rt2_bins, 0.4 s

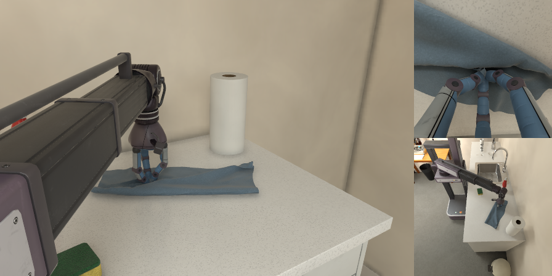R 505 676 929, 0 0 -100, -82 57 0, 0, tips 0 -5 148, 9 7 148, -5 3 148. Camera 250 -27 1330, 48 80 -37, 86 -51 1

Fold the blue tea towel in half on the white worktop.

0 128 129 130 154 114 127 163 128 128 128 128 128 128 128 128 128
